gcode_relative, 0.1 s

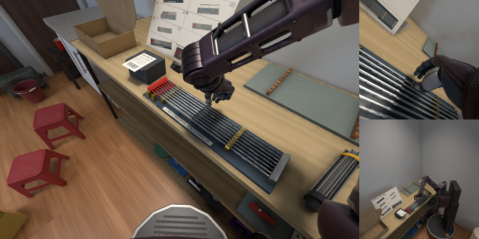R 460 -91 817, 2 -2 -100, 69 -73 3, 14, tips 13 26 105, 20 53 106, 6 52 105, -8 34 54, -18 33 48. Base. Head 2 52. Camera 126 1 1147, 62 2 -79, 4 -100 0

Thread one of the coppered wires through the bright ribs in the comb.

G91 G1 X-6.4 Y-2.2 Z12.7 A2.2 B-0.5 C0.0 S13.8
M100 (ring) 0.0 -0.1 1.0
